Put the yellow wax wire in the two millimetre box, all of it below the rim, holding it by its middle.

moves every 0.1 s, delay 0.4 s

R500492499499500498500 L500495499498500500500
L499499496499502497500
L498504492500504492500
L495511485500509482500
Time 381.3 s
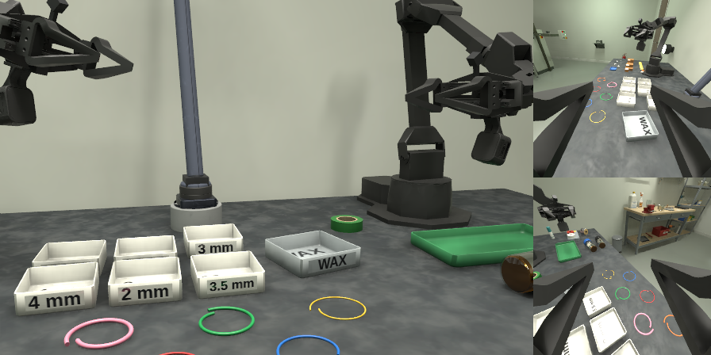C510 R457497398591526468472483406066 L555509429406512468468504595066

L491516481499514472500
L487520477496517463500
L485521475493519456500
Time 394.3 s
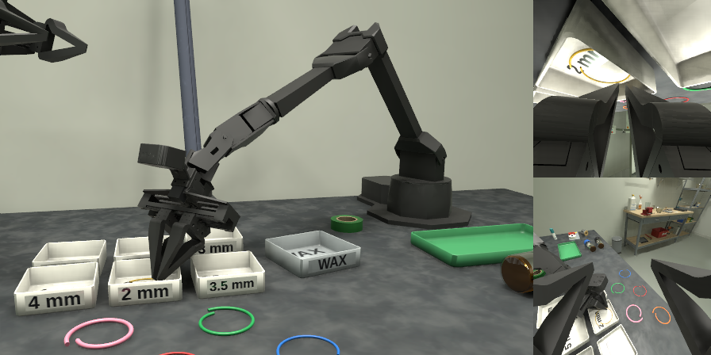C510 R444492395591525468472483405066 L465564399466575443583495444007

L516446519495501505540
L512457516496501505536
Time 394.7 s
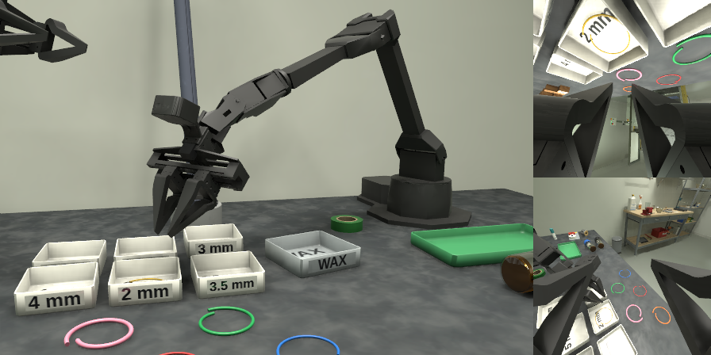C510 R444492395591525468472483405066 L467549401462571440583497444022

hold
hold
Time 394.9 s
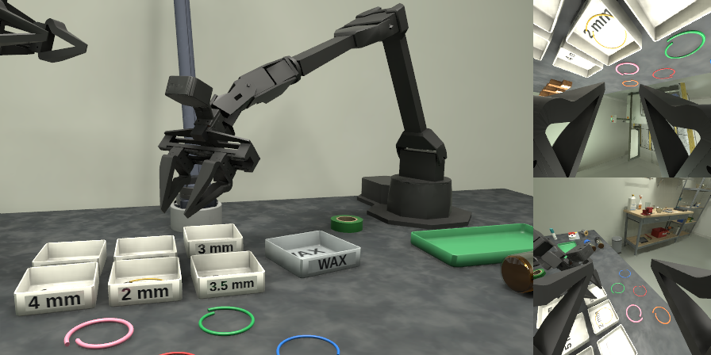C510 R444492395591525468472483405066 L471542404461569439583498444044

hold
L498478502
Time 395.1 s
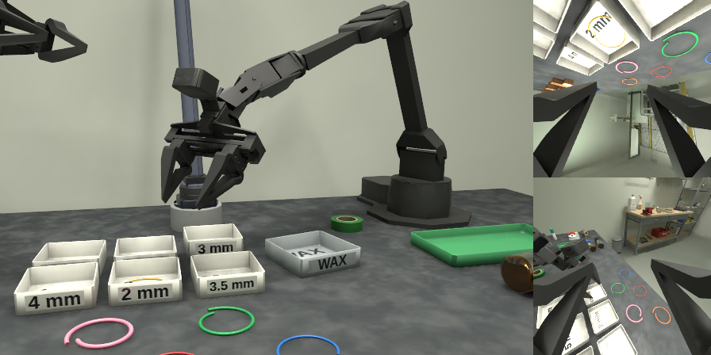C510 R444492395591525468472483405066 L473540405461569439583498444062

hold
hold
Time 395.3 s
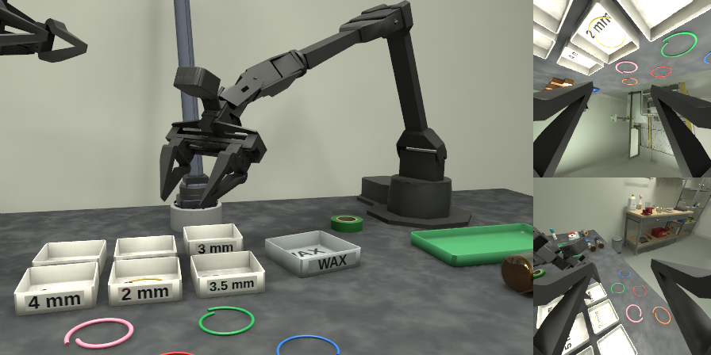C510 R444492395591525468472483405066 L473540406461569439583498444066

hold
hold
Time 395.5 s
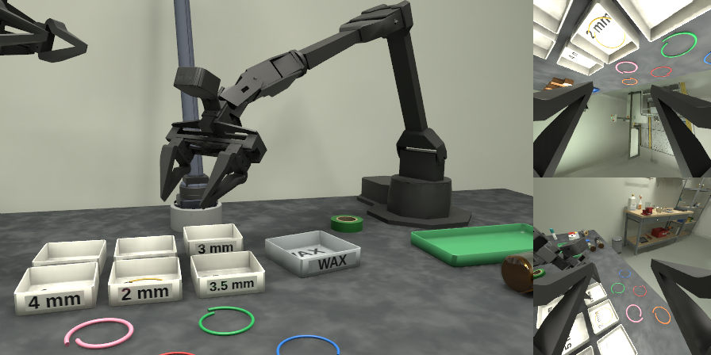C510 R444492395591525468472483405066 L473540406461569439583498444066

hold
hold
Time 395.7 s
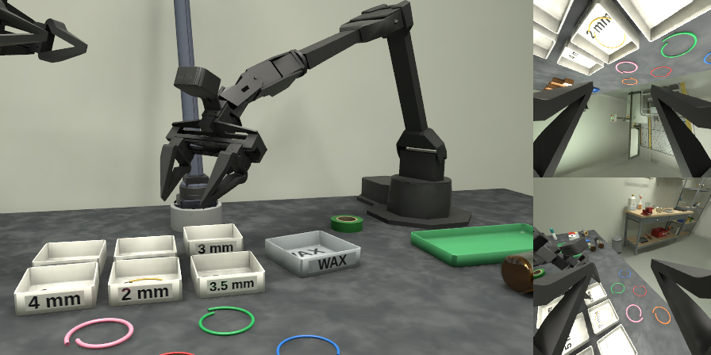C510 R444492395591525468472483405066 L473540406460569439583498444066

hold
hold
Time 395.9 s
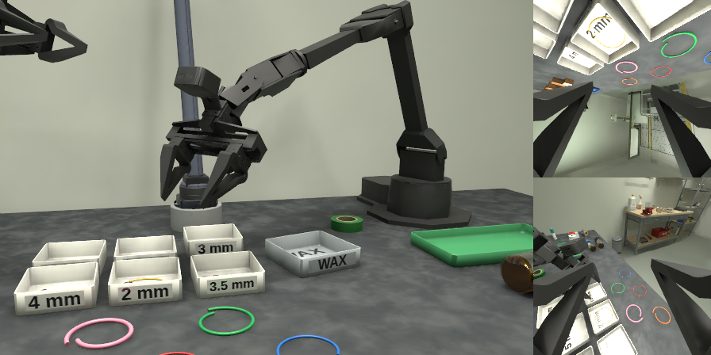C510 R444492395591525468472483405066 L473540406460569439583498444066

done
